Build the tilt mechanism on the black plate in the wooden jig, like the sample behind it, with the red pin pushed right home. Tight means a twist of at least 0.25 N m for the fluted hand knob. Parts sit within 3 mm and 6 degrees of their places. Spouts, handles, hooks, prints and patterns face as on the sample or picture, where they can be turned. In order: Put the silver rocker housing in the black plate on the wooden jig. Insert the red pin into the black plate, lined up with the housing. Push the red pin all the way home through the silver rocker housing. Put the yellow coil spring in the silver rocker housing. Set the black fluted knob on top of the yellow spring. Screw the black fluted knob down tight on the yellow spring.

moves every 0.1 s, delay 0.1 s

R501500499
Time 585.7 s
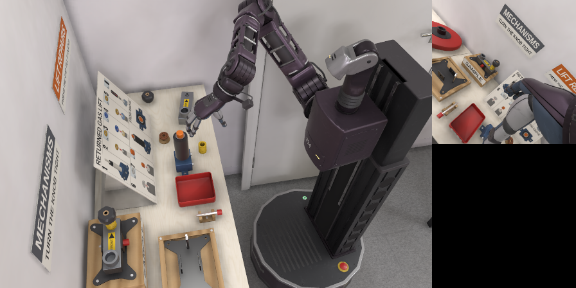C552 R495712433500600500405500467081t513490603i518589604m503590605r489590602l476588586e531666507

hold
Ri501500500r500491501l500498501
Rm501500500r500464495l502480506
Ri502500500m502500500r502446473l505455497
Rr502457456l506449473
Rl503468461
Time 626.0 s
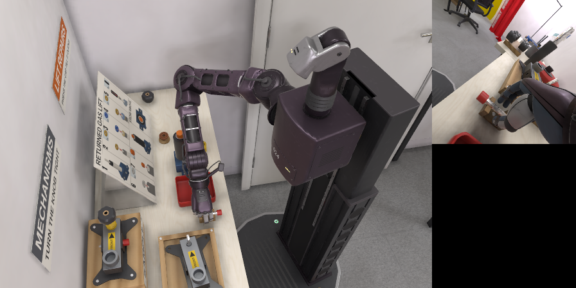C552 R493790407500600500517500401026t512519605i520558605m505558605r492536550l482534546e480717488

Rr500498504l500500502
Rr500500503
Rr500500502l500500501
Rr500500502l500500501
R500496500l500500501
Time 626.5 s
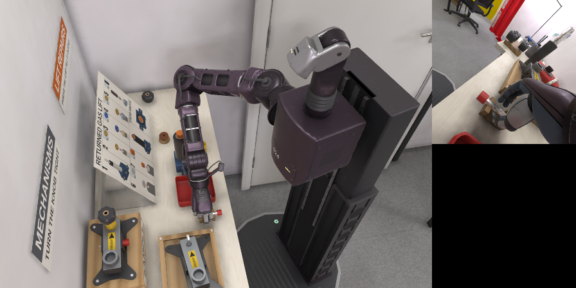C552 R493790407500600500517500401024t513521605i520558605m505558606r492534554l482534548e480717488

R501488500l500500501
R501479497500498500500t500489500i500511500m500511500l501499501
R502470493500493500500t500482500i500518500m500518500l501499501
R505467485500488500500
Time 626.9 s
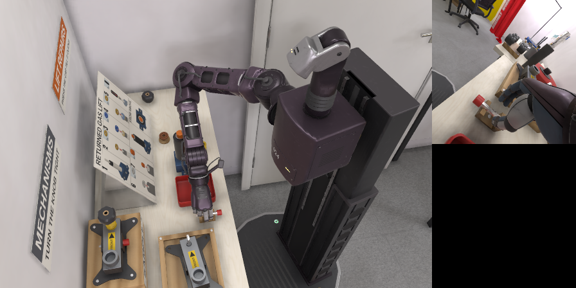C552 R493782406500600500521500402043t513513605i520568606m505567606r492534555l482533550e478713489

R509470474500483500500
R511475464500481500500
R511479459500480500500e477488452
R509482457500480500500
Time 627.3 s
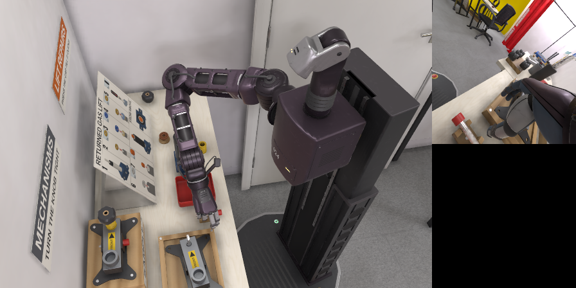C552 R497771393500600500545500411060t513503605i520576605m505576606r492534555l482533550e470708474

R505485456500480500500
R501488455500480500500
R496491455500480500500
R492493455500481500500
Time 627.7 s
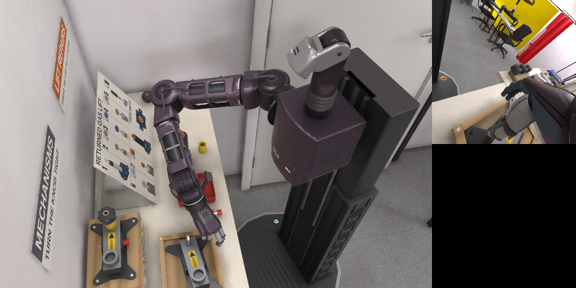C552 R497766375500600500569500428060t513503605i520576605m505576606r492534555l482533550e465706452

R488495455499481500500
R487497457499481500500
R487498459500481501500
R489502465500484501500
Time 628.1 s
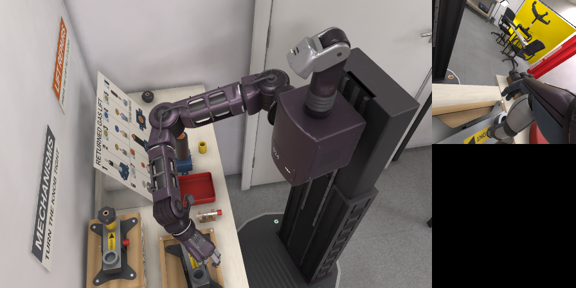C552 R491764355500600500588500452060t513503605i520576605m505576606r492534555l482533550e468708431

R491509476499490501500
R494513487
R497512495500499501500
R499508499
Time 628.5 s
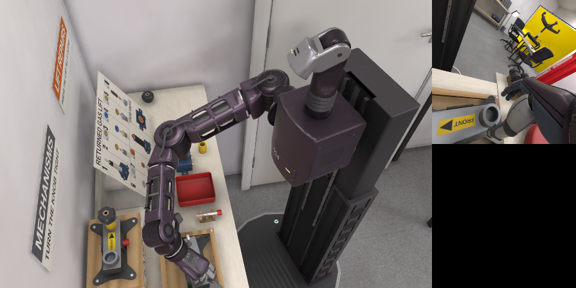C552 R488769350500600500591500457060t513503605i520576605m505576606r492534555l482533550e472712421

R500504500
R500501500
hold
hold
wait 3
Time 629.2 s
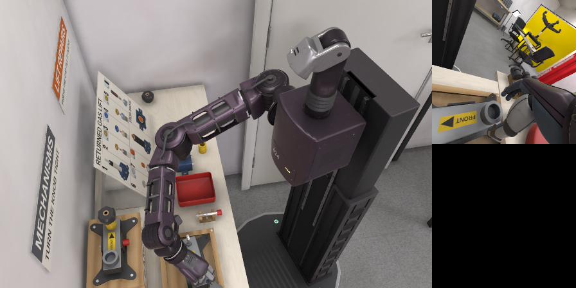C552 R488770350500600500590500457060t513503605i520576605m505576606r492534555l482533550e472712421

R501501500
R501503500
R501505501
R501505501
R501505501
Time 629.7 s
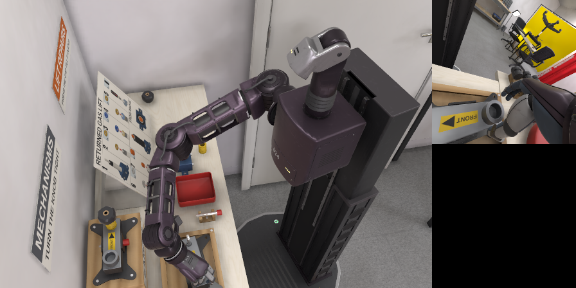C552 R488771350500600500590500457060t513503605i520576605m505576606r492534555l482533550e472713421

R501505501
R501505501
R501505501
R501505501
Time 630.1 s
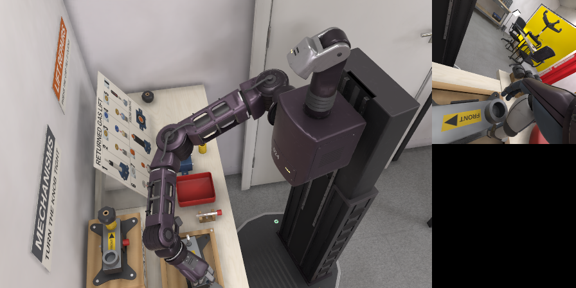C552 R488774351500600500590500457060t513503605i520576605m505576606r492534555l482533550e473714422

R501505501
R500505501e500500500
R499505501e500499500
R498503501
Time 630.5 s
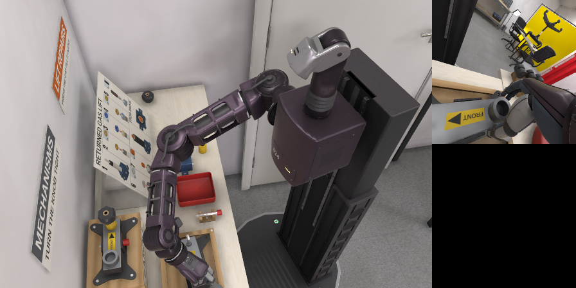C552 R487776351500600500590500457060t513503605i520576605m505576606r492534555l482533550e473715422

R497501502
R496500502
R496500501
R496500500
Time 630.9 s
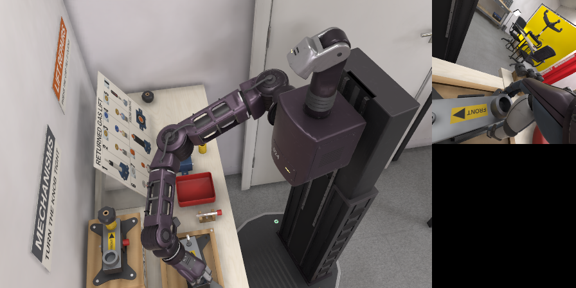C552 R485776352500600500590500457061t513503605i520576605m505576606r492534555l482533550e473715422

R496500500
R495500500
R495500501i499499500
R495500501i499497500
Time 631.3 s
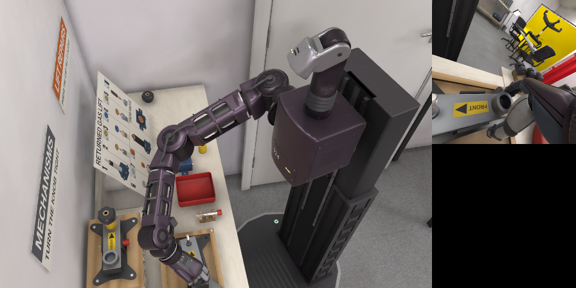C552 R484776352500600500591500457063t513503605i521579605m505578606r492534555l482533550e473715422

R494500501m500497499
R494500500i499495500
R495500500500500500500i499495500
R496500501m500497500
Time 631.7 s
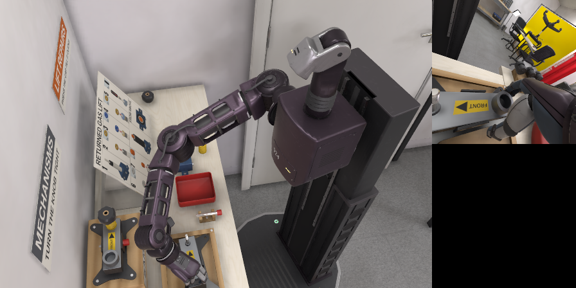C552 R482777352500600500590500457063t513503605i520579605m505577605r492534555l482533550e473715421

Ri499494501m500496500
Ri499493501
hold
Rm501497500
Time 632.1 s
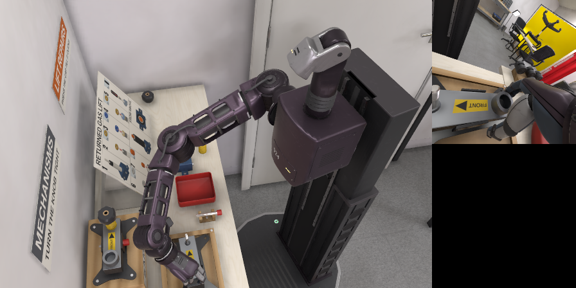C552 R481777352500600500590500457060t513503605i519576605m505575605r492534555l482533550e473716421

Ri500494500
hold
hold
hold
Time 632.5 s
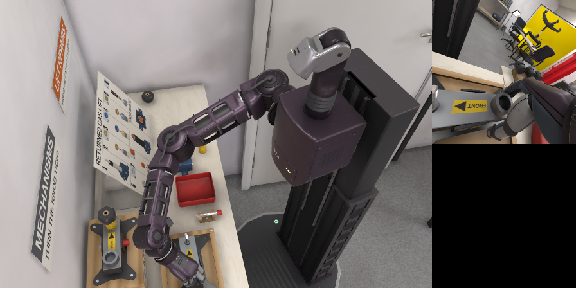C552 R481777352500600500590500457059t513503605i520575605m506574605r492534555l482533550e473716421

R499500501
R498500501
R497500501m501500500
R497500502i500497500m500501500
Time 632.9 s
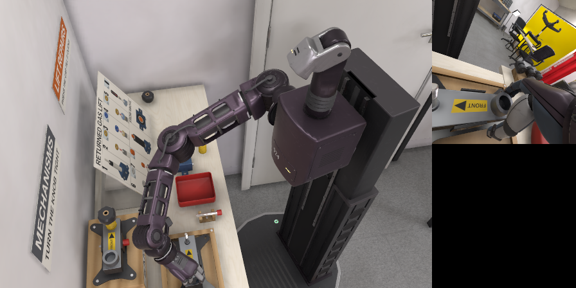C552 R480777352500600500590500457059t513503605i520574605m506575605r492534555l482533550e473716421

R497500502
R498500502
R498500502m500499500
hold
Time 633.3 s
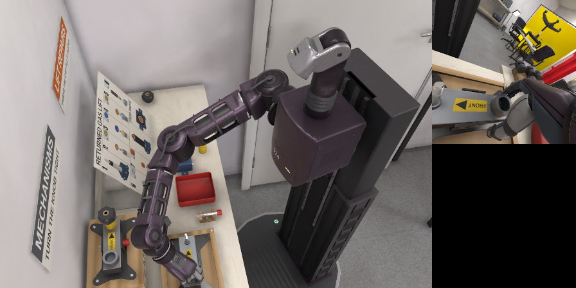C552 R479777353500600500590500457061t513503605i520576605m505577605r492534555l482533550e473716421

Ri500497501
Rm500498500
hold
Rm501497500
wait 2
R504492502
R509482504500501500500t500504500i500501500m500499500
R514473507500506500500t500510500
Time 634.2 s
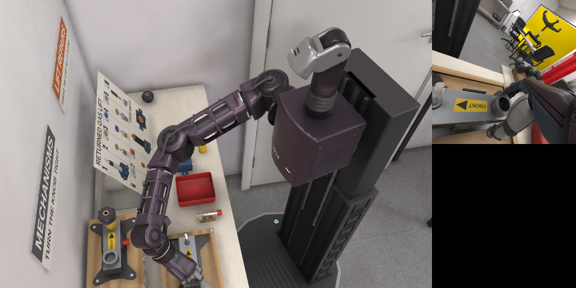C552 R481774353500600500590500457059t513504605i520574606m506575605r492534555l482533550e472714424

R517469512500511500500t500510499i500504499m500501500e485479527
R517471522500515500500t500510499
R514476533500517500500t500510500
R511483541500518500500t500502500i500497500m500495500
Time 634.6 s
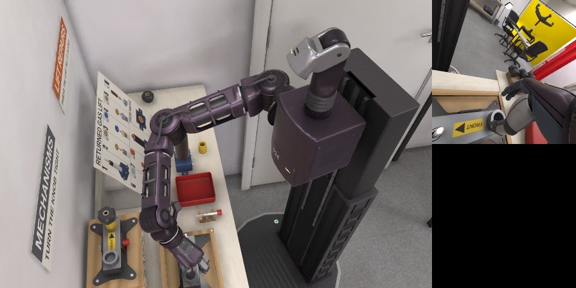C552 R486763360499600500582500443050t513515604i520578605m505576605r492534555l482533550e466706439

R508489544500519499500t500501500i500494500
R508497544500519499500t500502500i500487500m500488500
R507505544500518499500t500502500i500487500m500488500
R507512542501518499500t500502500i500488500m500488500
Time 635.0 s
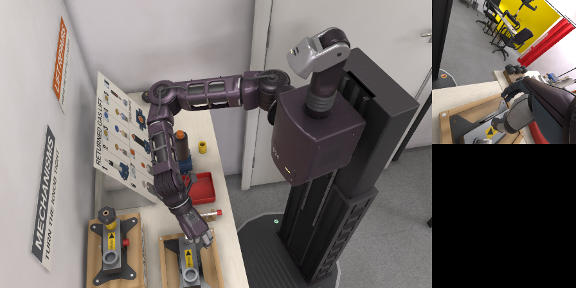C552 R489760378499600499563500423037t513518604i520568605m505567605r492534555l482533550e465702461

R506518541501519500500t500502500i500495500m500495500
R506523538501519500500i500496500m500497500
R506527535500518500500t500506499i500497500m500497499
R505528532500517500500t500501500i500498500m500499500
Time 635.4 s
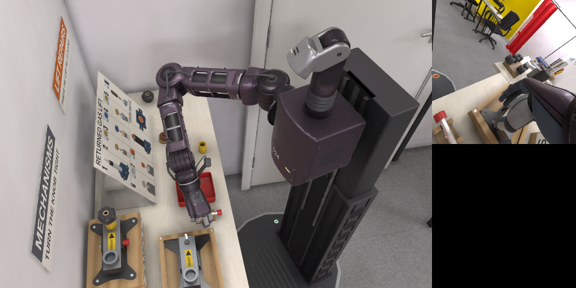C552 R491768395500600500541500409027t513520604i520560605m505559605r492534555l482533550e471706480

R504527528500516500500t500506499i500497500m500496499r500500499
R503523521501513500500t500498500i500500501m500501500r500499500
R502519513501509500500i500501500
R502515506500506500500i500501500
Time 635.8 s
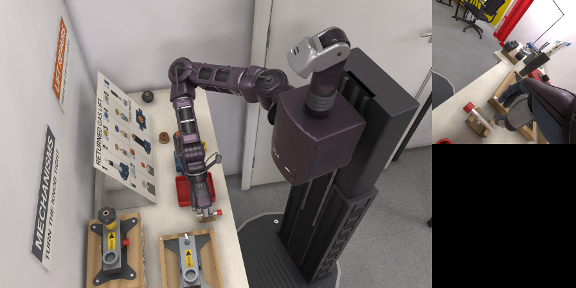C552 R493778406500600500521500402022t513523604i520558606m505557605r492534555l482533550e478711489

R501512502
R500507500
hold
hold
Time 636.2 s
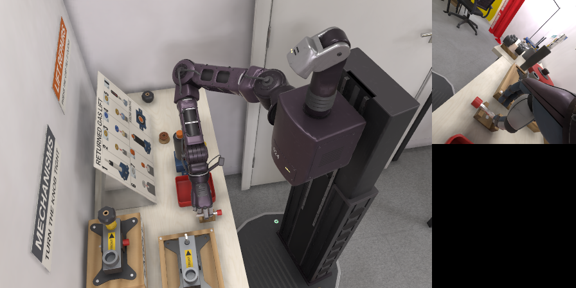C552 R493783407500600500517500402025t513521604i520558605m505558605r492533555l482533550e479713490

hold
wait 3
R501506500501502500500
R501511501
R501514500e500505497
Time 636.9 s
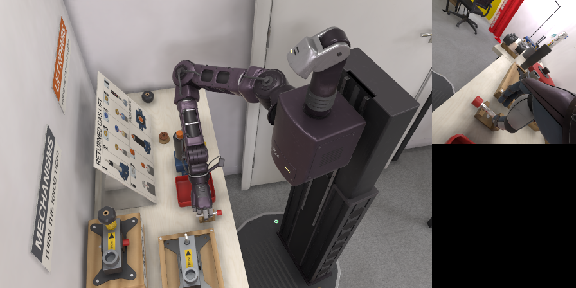C552 R493785407500600500516500401025t513521604i520558605m505558605r492533555l482533550e480715490

R500514500500501501500e500505497
R500511499
R501508499
R501505499
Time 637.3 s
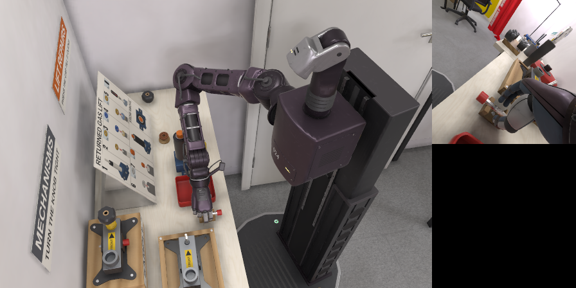C552 R493790407500600500515500401025t513521604i520558605m505558605r492533555l482533550e480717488

hold
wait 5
Rt500503501i500495500m500496501
hold
Rt500504500i500494500m500495500
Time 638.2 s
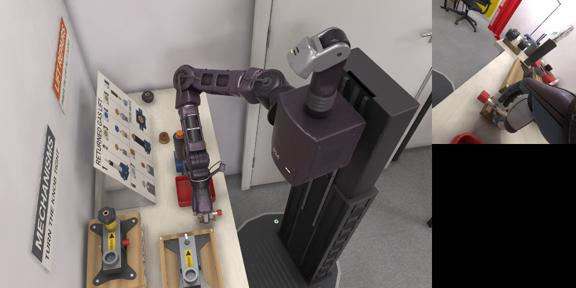C552 R493790407500600500515500401022t513522604i520556606m505557606r492533555l482533550e480717488

Rt500505500i500494500m500494500
Rt500505500i500494500m500494500
Rt500504500i500494500m500494500
Rt500505500i500494500m500494500
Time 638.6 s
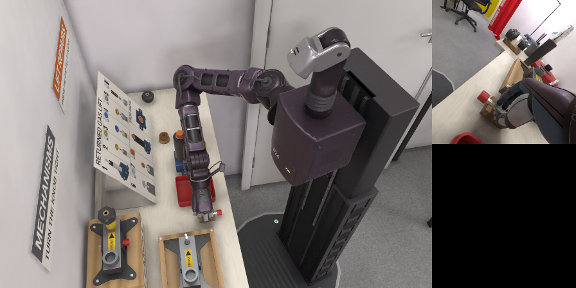C552 R493790407500600500515500401010t513527605i520549606m505550606r492533555l482533550e480717488

Rt500501500i500497500m500494500
Rt500505498i499497498m500497498
Rt501514495i498493497m499495496r500501498l500500499
Rt502521491i498490495m499492494r500500497l500500498
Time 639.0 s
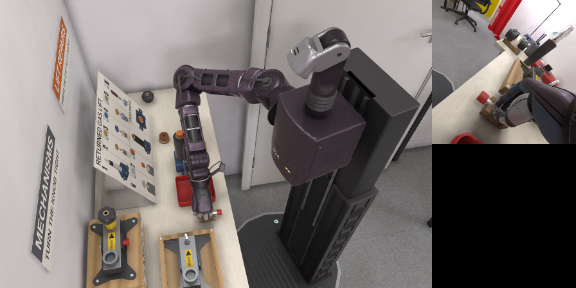C552 R493790407500600500515500401007t513527605i520546606m506547606r492533555l482533550e480717488

Rt502522491i498490496m499491495
R500496500i497489496r500500498l501500498
R500490500r500500498l501500498
R501484495i497489495r500500498
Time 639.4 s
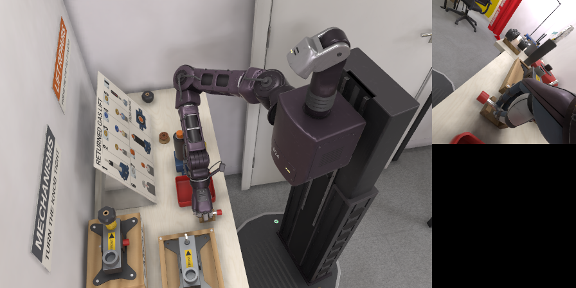C552 R493788407500600500515500401005t513529604i519546606m505547605r492534552l483533547e480716489

R503480487r500500498l500500498
R506481474500500499500
R508488460501500498500r500500498l500500498
R510496449
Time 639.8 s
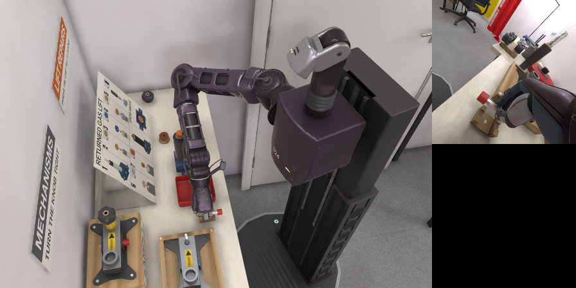C552 R494782400500600500515500401005t512529604i519546605m505547605r492533550l483533545e476717481

R510501446500500499500
R510504449500500499500r499501499l500501499
R508504455500500499500
R506504463500500499500e498507463
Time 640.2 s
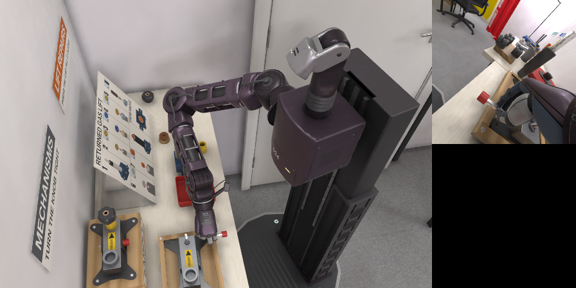C552 R498783377503600502515501401005t512529604i519546605m505547605r492534548l482534544e472724461

R504503473e499504473
R503503482r500501499l500501499e500503483
R502502488
R502501492
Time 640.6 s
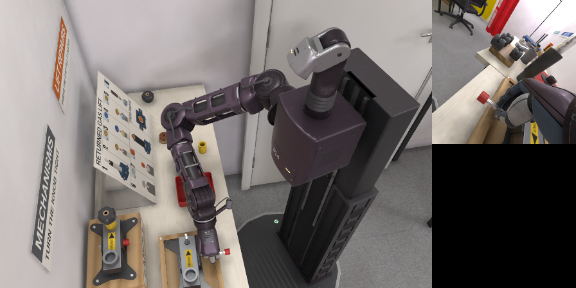C552 R499784369503600501515501401005t512529604i519546605m505547605r491535548l482534543e472726452

hold
hold
hold
hold
hold
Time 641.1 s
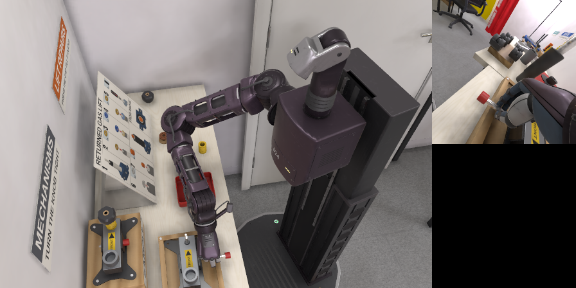C552 R499785367503600501515501401005t512529604i519546605m505547605r492535547l482535543e472726451

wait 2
R500499499500501499500
R498499498500501498500
R497499498500501498500
R496500498
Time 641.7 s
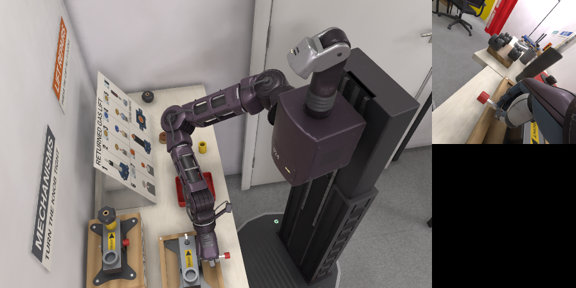C552 R498784367506600501514500401005t512529604i519546605m505547605r492535547l482535543e472725451

R495500498
R496500499
R496500499
R495500499
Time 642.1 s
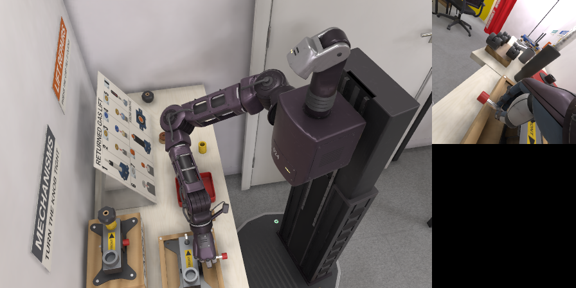C552 R496784367506600501514500401005t513529604i519546605m505547605r492535547l482535543e471725451

R495499499
R501500499500500500500
hold
hold
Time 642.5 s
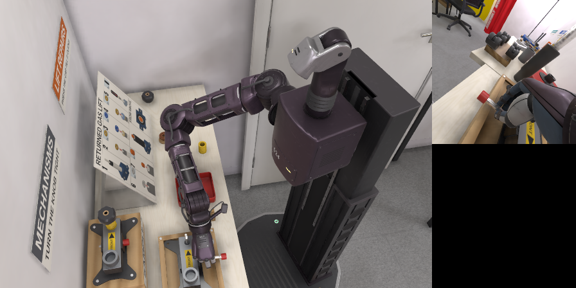C552 R496785366506600501514500401005t513530604i519547605m505547605r492535547l482535543e471725451

hold
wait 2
Rt501518493i499490496m499492496r500501500
Rt500508497i500495498m500496498
Rt500499500i500501500m500501500r500499500
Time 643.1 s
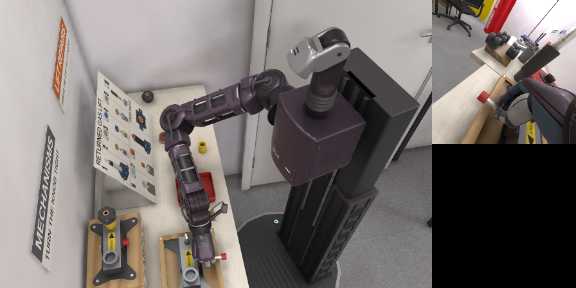C552 R496785366506600501514500401005t513529604i520546605m505547605r492536547l482535543e471725451

Rt500498500i500503500m500503500r500499500
R501499500t500496500i500505500m500505500
Rt500495500i499507500m500507500r500500502l500499502
Rt500496500m500505500r500499505l500499503
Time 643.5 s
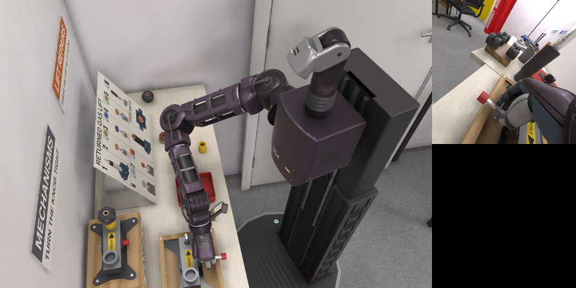C552 R496784367506600501514500401017t513524604i520553605m505553605r492534548l482534544e471725451

Rt500499500i500503500r500500504l500499505
Rr500500502
Rt500501500r500500502
Rl500500501
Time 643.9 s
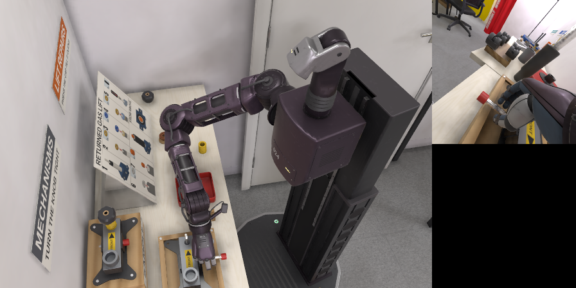C552 R496784367506600501514500401018t513524604i520554605m505555605r492534553l482533548e471725451

Rl500500501
Rr500500502l500500501
hold
Rr500500502l501500501
hold
R502498499
R502493499
R503488500501500501500t500505500i500495500m500496500
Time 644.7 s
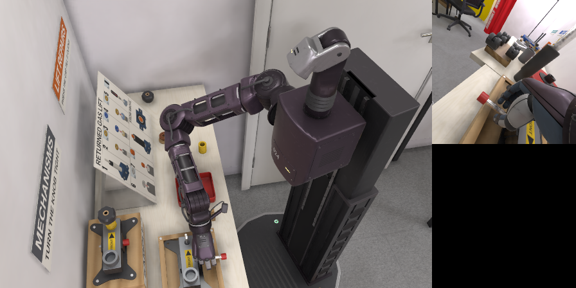C552 R496783366506600501514500401018t513524604i520554605m505555605r492534555l482533550e471724451

R507485501500500504500
R515486502499500508500i500495500m500496500
R525492503499499511500t500504500i500495500m500496500
R532497504498499513500t500504500i500495500m500496500
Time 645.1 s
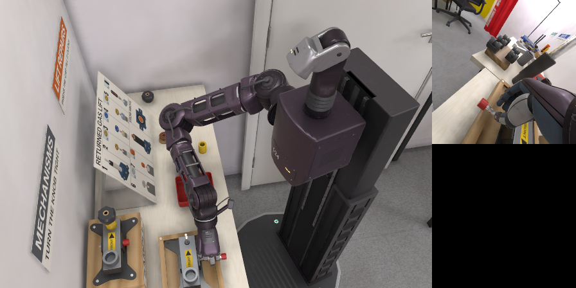C552 R503778368494600500515501401007t513530604i520548606m505549605r492534555l482533550e472725451

R534500505498499514500t500504500i500494500m500496500
R532502505498500513500t500504500i500495500m500495500
R525509503498500511500t500504500m500495500
R516514501498499508500t500504500m500496500
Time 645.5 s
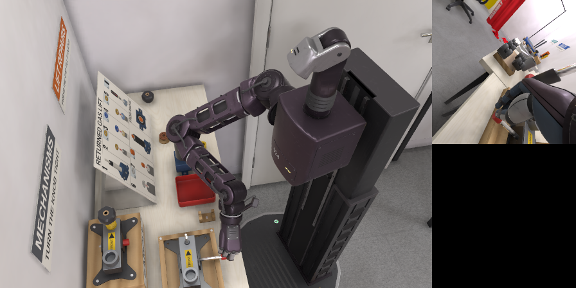C552 R513779369479598497514500401000t513534604i520543606m505544605r492534555l482533550e477734447

R507516501499499505500t501507497i499495498m500497498
R500513500t503522490i496488495m499490494r500500498l500500499
R495509499t503522489m499490494l500500498
R493504498t502512495i499493497m500495498r500500497l501500498e496495500
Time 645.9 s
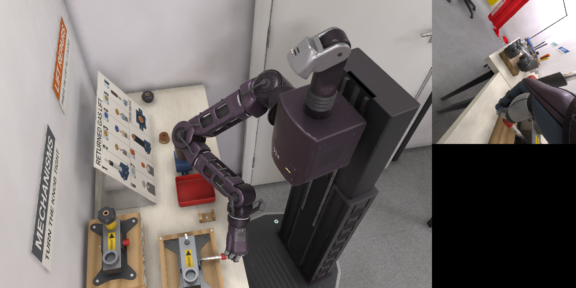C552 R513785369474597496515500401000t512538603i516543606m504541604r492534554l482533548e479738447

Rt501501500i503497499m501501501l501500498e496495499
Ri503498499r500500498l500500498
Rt500501499r500500498l500500498
Rm499500500
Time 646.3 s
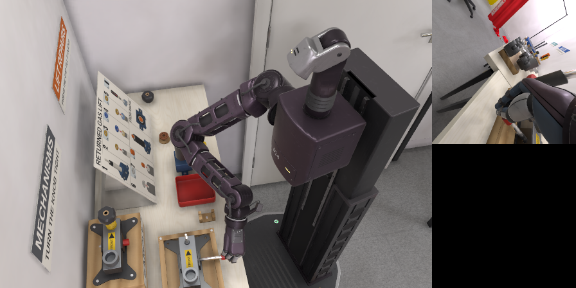C552 R512785369474597496515500401000t513536604i521542605m505542605r492534551l482533546e478736447

R500500499r500501499
R498500499
R495500499
R493500499m501499499
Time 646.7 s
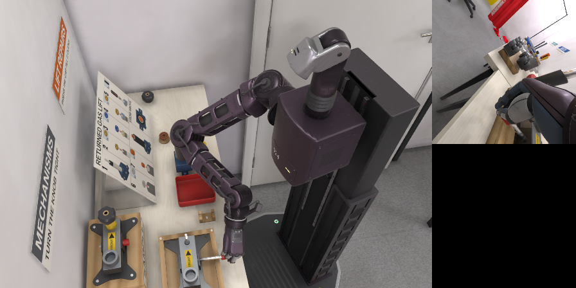C552 R512785369475597496516500401000t513536603i521542605m504542605r492534550l482533545e478736447

R489499499
R485499498l500500501
R482500497
R478500496i499498500
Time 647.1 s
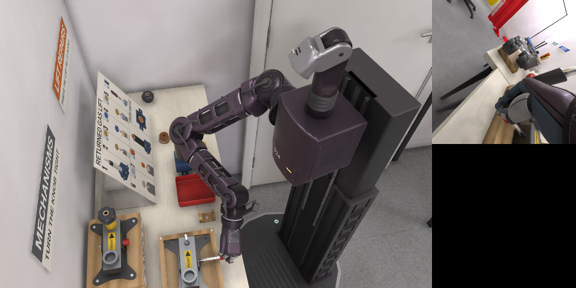C552 R508785369475597496516500401000t513536603i521542605m506543605r492535551l482533546e477734449

R476500496
R476500496t500503500i499497499
R476500496i499497499m499497499
R478500497
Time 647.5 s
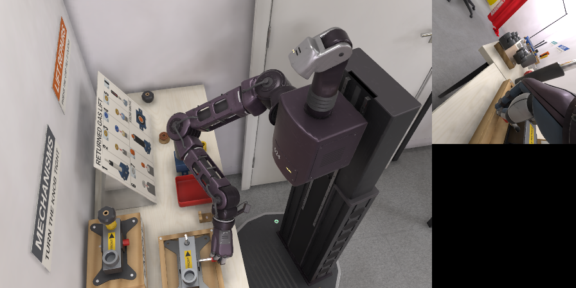C552 R502785368476597496516500401000t513537604i521542606m506545605r492535551l482533546e475731450

R480500497
R482500497
R483500497
R486500498
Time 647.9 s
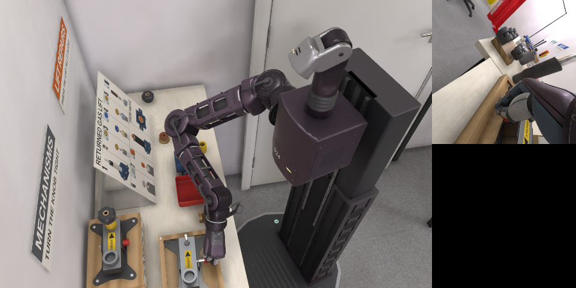C552 R497785367476597496516500401000t513537604i521543606m506545606r492535551l482533546e474729451

hold
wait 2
R493500499
R491500499
R489500498
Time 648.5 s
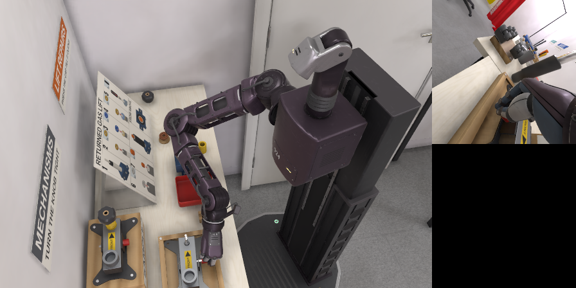C552 R496785367475597496516500401000t513537604i521543606m506545606r492535551l482533546e473729451

R488500498
R488500498
R488500499
R487500499
